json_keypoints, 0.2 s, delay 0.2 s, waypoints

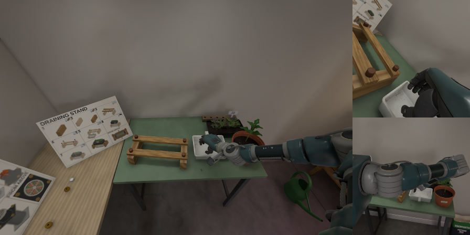R 565 -184 140, 29 11 -95, 88 37 31, 36, tips 15 21 125, 21 72 126, 4 72 125, -13 73 122, -28 75 110. Base. Head -3 43. Camera 137 -9 775, 73 -3 -68, -5 -100 0
{"arm": {"points": [531.0, -198.2, 253.8, 540.8, -194.9, 131.0, 589.8, -174.0, 148.3], "thumb": [15.3, 21.2, 125.0], "index": [21.1, 72.4, 125.5], "middle": [4.1, 72.1, 125.4], "ring": [-12.6, 72.8, 121.7], "little": [-27.8, 74.9, 109.5]}, "base": [0.0, 0.0, 0.000], "head": [-0.050, 0.749]}

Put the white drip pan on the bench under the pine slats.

{"arm": {"points": [524.1, -221.2, 202.5, 542.0, -218.7, 80.7, 592.8, -209.0, 101.0], "thumb": [15.5, 21.2, 124.9], "little": [-27.9, 75.0, 109.5]}, "base": [0.5, -0.7, 0.000], "head": [-0.048, 0.749]}
